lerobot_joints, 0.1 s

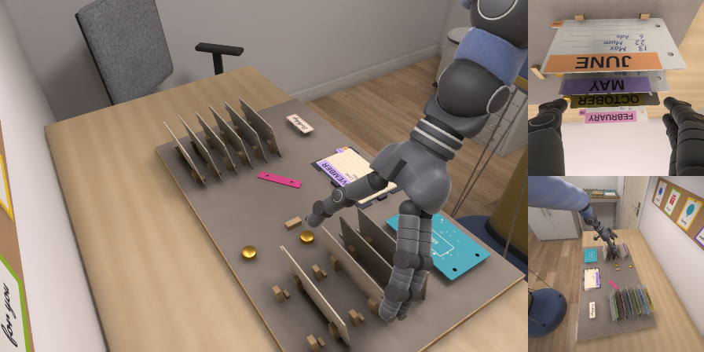R joints 116 9 -119 99 -59 -15 93, 897 90 114, 60 3 -80, 5 100 7, 152, tips 0 -93 176, 15 89 178, -15 92 177. Torso joints 618. Base. Camera 1160 328 571, -35 -66 -67, -87 50 -3
{"j1.pos": 116.1, "j2.pos": 9.0, "j3.pos": -119.5, "j4.pos": 99.0, "j5.pos": -58.9, "j6.pos": -15.4, "j7.pos": 93.1, "grip.pos": 100, "thumb_x.pos": 0.0, "thumb_y.pos": -92.5, "thumb_z.pos": 175.8, "index_x.pos": 15.2, "index_y.pos": 89.2, "index_z.pos": 177.6, "middle_x.pos": -15.2, "middle_y.pos": 92.3, "middle_z.pos": 177.3, "t1.pos": 617.6, "forward.pos": 0.0, "left.pos": 0.0, "turn_left.pos": 0.0}

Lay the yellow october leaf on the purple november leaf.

{"j1.pos": 114.9, "j2.pos": 8.8, "j3.pos": -120.0, "j4.pos": 98.5, "j5.pos": -58.4, "j6.pos": -15.8, "j7.pos": 92.8, "grip.pos": 100, "thumb_x.pos": 0.0, "thumb_y.pos": -93.3, "thumb_z.pos": 175.5, "index_x.pos": 15.2, "index_y.pos": 88.0, "index_z.pos": 178.4, "middle_x.pos": -15.2, "middle_y.pos": 88.2, "middle_z.pos": 178.0, "t1.pos": 618.1, "forward.pos": 0.0, "left.pos": 0.0, "turn_left.pos": 0.0}
